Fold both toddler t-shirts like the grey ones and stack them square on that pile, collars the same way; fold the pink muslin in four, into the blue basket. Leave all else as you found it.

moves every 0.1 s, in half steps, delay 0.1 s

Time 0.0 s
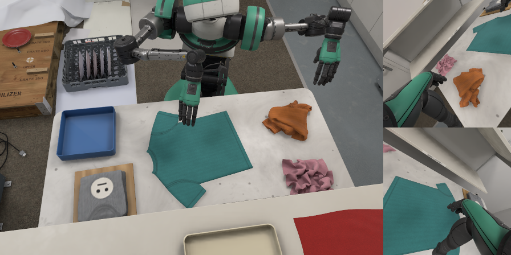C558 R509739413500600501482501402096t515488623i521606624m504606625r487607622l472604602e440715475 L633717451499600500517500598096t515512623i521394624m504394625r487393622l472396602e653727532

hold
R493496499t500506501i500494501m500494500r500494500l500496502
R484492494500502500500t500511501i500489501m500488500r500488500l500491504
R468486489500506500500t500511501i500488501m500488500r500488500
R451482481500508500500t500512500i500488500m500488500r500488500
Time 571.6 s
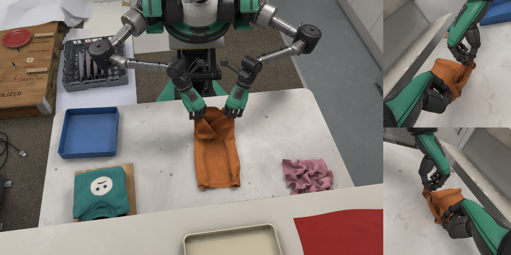C558 R513747417504600508563504422000t517548621i525558626m504553623r488551621l473552610e417712465 L545746419497600506544496590000t517456622i519441626m503444625r487449622l472447609e627708488

R500482462 L499484465504498500500
R501488464503500501500 L501488464
R499486461502500499500 L500488462502500499500
R500490462502498499500 L500490462502498499500
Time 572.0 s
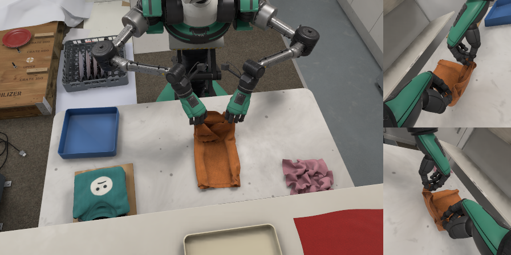C558 R513744409504599511563506423000t517548621i525558626m504553623r488551621l473553610e421711462 L545742411497600509543493590000t517456622i519441626m503444625r487449622l472447609e623707483

R499492465 L501492464
R501494469502498499500 L499494470500498500500
R500496476 L499496479
R499496485500500500500e507490497 L500498487
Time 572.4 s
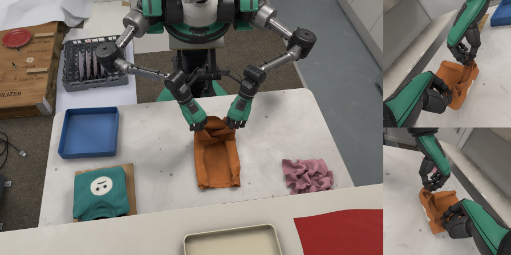C558 R513743402504599513565507424000t517548621i525558626m504553623r488551621l473552610e425711460 L545741404497599510542492591000t517456622i519442626m503444625r487449622l472447609e619707478

L499498494500500500500
hold
hold
hold
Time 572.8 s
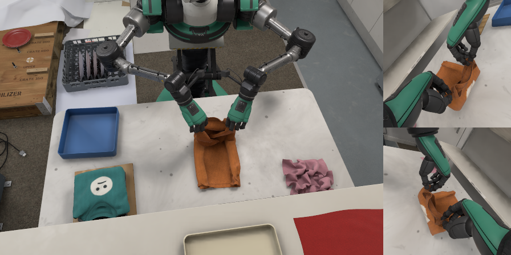C558 R513742401504599512565507424000t517548621i525558626m504553623r488551621l473552610e426709459 L545741402497599511542492590000t517456622i519442626m503444625r487449622l472447609e618706477

R500500500
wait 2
B502500500
B508500500
B516500500
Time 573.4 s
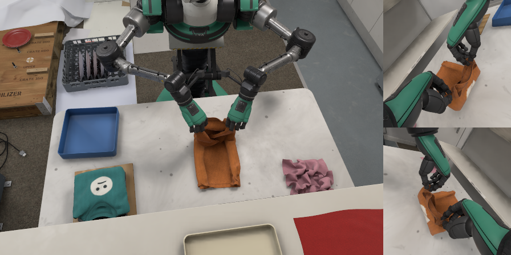C558 R513742400504599512565507424000t517548621i525558626m504553623r488551621l473552610e426709459 L545741402497599510542492591000t517456622i519442626m503444625r487449622l472447609e618706477

B522501500
B526501500
B529500501
B530500501
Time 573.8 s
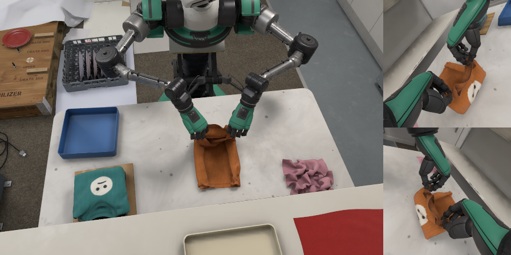C558 R514743391504599512565507424000t517548621i525558626m504553623r488551621l473552610e427710450 L546741393497599511542492591000t517456622i519442626m503444625r487449622l472447609e619706468

B529501500
B526501500
B521500500
B514500500
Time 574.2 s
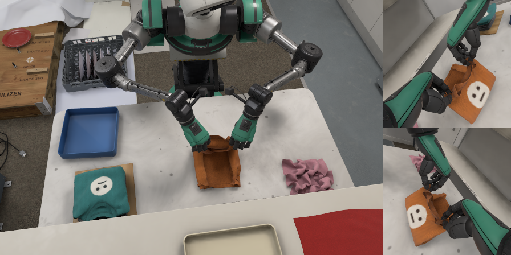C558 R515743379504599513565507424000t517548621i525558626m504553623r488551621l473552610e428709438 L548741381497599511542492591000t517456622i519442626m503444625r487449622l472447609e620706456

B507500500
L500496504
hold
hold
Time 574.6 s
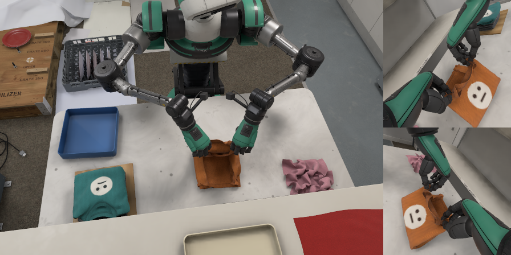C558 R516743375504599513565507424000t517548621i525558626m504553623r488551621l473552610e429709434 L548741377497599511542492591000t517456622i519442626m503444625r487449622l472447609e620706452

hold
hold
hold
R500502496 L500500496
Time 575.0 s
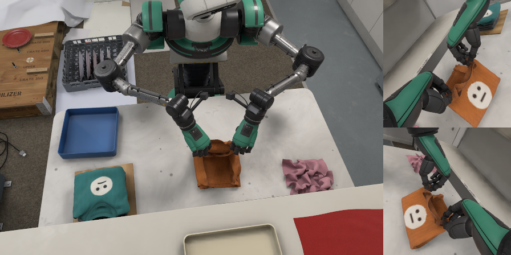C558 R516743375504599512565507424000t517548621i525558626m504553623r488551621l473552610e429709434 L548741377497599511542492591000t517456622i519442626m503444625r487449622l472447609e620706452

R498506487 L501504488500498500500
R500512478504498500500 L504512480503498501500
R504516471506498499500 L503518474506498499500
R504520467507498501500 L502522468509498500500
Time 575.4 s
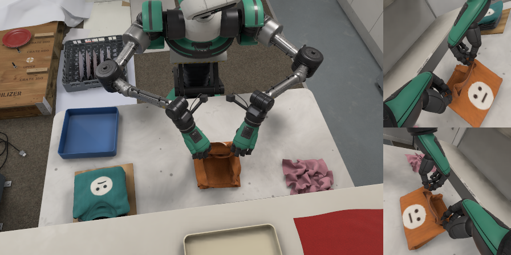C558 R516744373504599514565508425000t517548621i525558626m504553623r488551621l473552610e430710433 L548742375496599511541491591000t517456622i519442626m503444625r487449622l472447609e619707452

R503524465507498501500 L502526468509498500500
R502528466509498500500 L503528470507496501500
R502530468509498500500 L502530472507496501500
R504532471507496501500 L503532474506498499500
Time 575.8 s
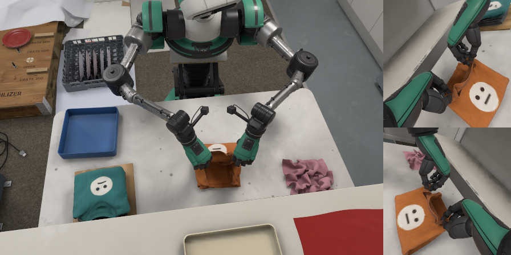C558 R516750365503598520566513426000t517548621i525558626m504553623r488551621l473552610e438712430 L549748368496598518539485591000t517456622i519442626m503444625r487449622l472447609e613709447

R503534474506496499500 L504534476506498499500
R500534478506498499500 L501534479507498501500
R502530481507500501500 L499532485507498501500
R503522488504500500500 L502522490504498500500i501519492
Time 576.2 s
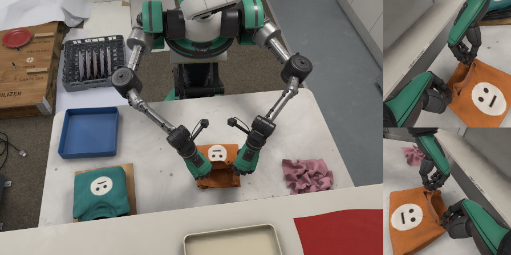C558 R517757360502596526568518429000t517548621i525558626m504553623r488551621l473552610e445714428 L550755363495597524538480590000t517456622i519442626m503444625r487449622l472447609e608711444

R502514495503498501500 L502514495502498499500
R499506498 Lt502476488
L498502501
Ll500501500
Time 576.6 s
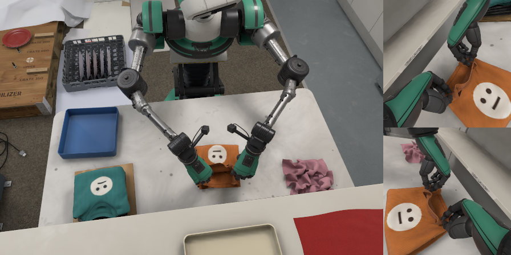C558 R518761358502596529569520430000t517548621i525558626m504553623r488551621l473552610e450715428 L550759361494596526537478590000t518456622i521442626m503444625r487449622l472447609e605713443

Lm501509496r500501500
hold
Li499520492
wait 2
Lt500477488r500501500l500501500
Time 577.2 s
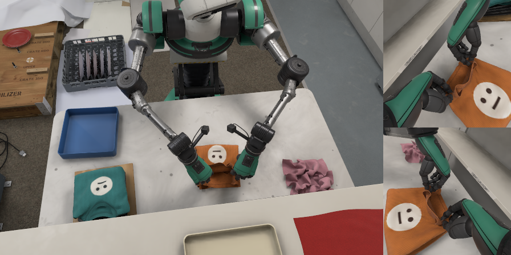C558 R517761358501596529569520430000t517548621i525558626m504553623r488551621l473552610e450715428 L550759361495596526537478590000t519455622i524442626m504448624r487450622l472448609e606713443

hold
Lt501478488
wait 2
R499500498 L500500500
R500502496 L502502499
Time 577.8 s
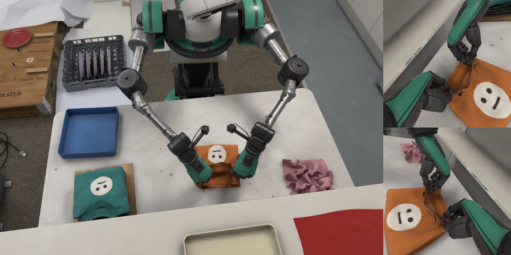C558 R517761358501596529569520430000t517548621i525558626m504553623r488551621l473552610e450715428 L550759361495596526537478590000t518454621i525442626m504450623r487451622l472449609e606713443

R501504493 L501504497
R502506490 L503506496
R500508487 L502510495
R499510485 L504510494
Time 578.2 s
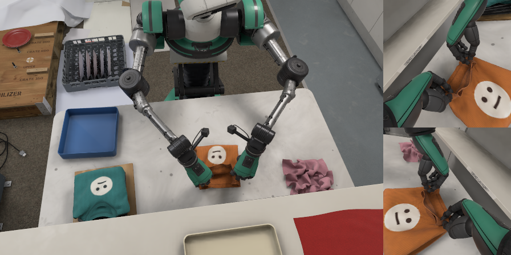C558 R517762356501596529569520430000t517548621i525558626m504553623r488551621l473552610e452715427 L550760361495596526537478590000t518454621i525442626m504450623r487451622l472449609e605713443

R499510483 L504510494
R500508487 L502508495
R501506488 L501506497
R501504493 L501504497500500500500
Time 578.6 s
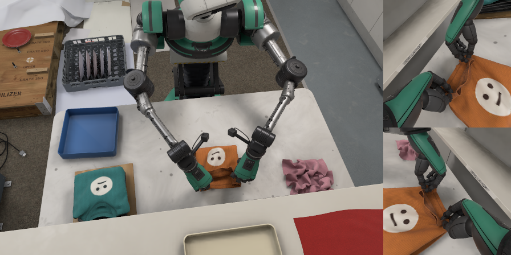C558 R517764353501596529569520430000t517548621i525558626m504553623r488551621l473552610e456715427 L551763359494596526537478590000t518453621i525442626m504450623r487451622l472449609e604714443

hold
R499500498
hold
hold
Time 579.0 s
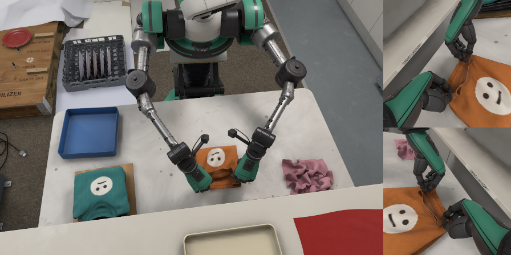C558 R517765352501596529569520430000t517548621i525558626m504553623r488551621l473552610e458715427 L551763359494596526537477590000t518453621i525442626m504450623r487451622l472449609e604714442

R513498490496502500500 L493500490496498500500
R522498481489504501500t501517491i495483493m501497499r500501500l499501500 L485500478490498498500t500482491i495517493m501502499r500499500l500499500
R520498482485506501500t499501499i495493497m500504501r500507501l499507500 L488500479487498495500t498498498i497507497m500495501r500492500l500493500e491492495
R511498486483508501500t498491503i496497499m500504502r500507500l500505500 L492496484485496496500t497507502i497502499m500493502r500493500e504492500
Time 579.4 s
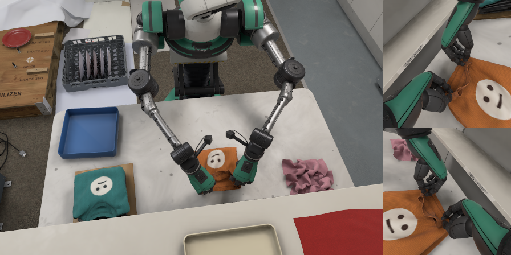C558 R520765349502597524567517428000t517548621i525559626m504553623r488551621l472553610e460714427 L549763356495597522536481592000t518454621i523442626m504450623r487450622l472448609e602714442

R507496488481508502500t498481503i498505499m500511502r500507499l500509500 L495494485482496495500t497517503i498495499m500487502r501492499l500488500e508496503
R507496486479508501500t499485503i499500499m500505501r500504500l500504500 L497498484480496496500t497514503i498498499m500492502r500495500l500494500
R507494481479508501500t500484502i499507500m500509501r500508500l501506500e480496500 L498496481480498496500t499515502i499492500m500490501r500491500l500493500
R505498482481508502500t500496500i499502500m500501500r500504501l500504500e487494500 L499498483482498495500t500504501i500498501m500498501r500495500
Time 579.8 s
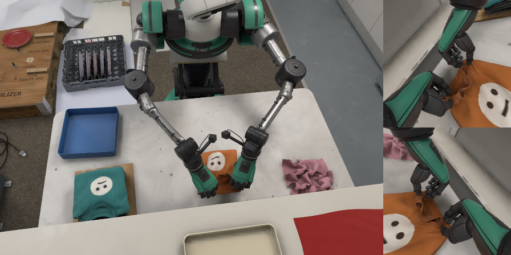C558 R522764345502600510563506422014t515532624i521561625m504562625r488559621l472561610e456715427 L548763352498600509532492594014t515468624i521439625m504438625r488441621l472437609e603713442

R505496482483508501500t500494500i500507500m500506500r500508500l500507500 L498496481483496497500t501506500i500493500m500494500r500491500l500492500
R503496483483506501500t500494499i500508500m500507499r500509500l500508500 L500494480485496496500t500506500i500492500m500493500r500491500l500491500
R501492484483506501500t500494500m500507500l500508500 L499492485487496495500t500506500
R502492486486506502500 L498490487488498497500m500496500
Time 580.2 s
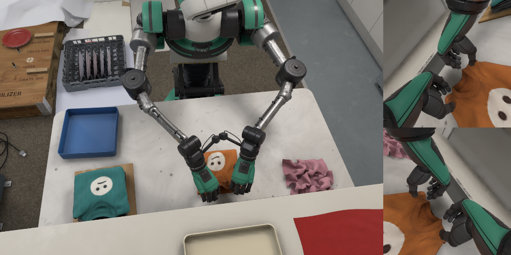C558 R523764341501600496558497419029t515525624i521568625m504569625r488569622l473570610e454714427 L548762347502600497530502595029t515475624i521431625m504431625r488430621l472429610e603713442

R501494493 L501494493490500498500
R502496499497500499500 L501498497496500500500
hold
hold
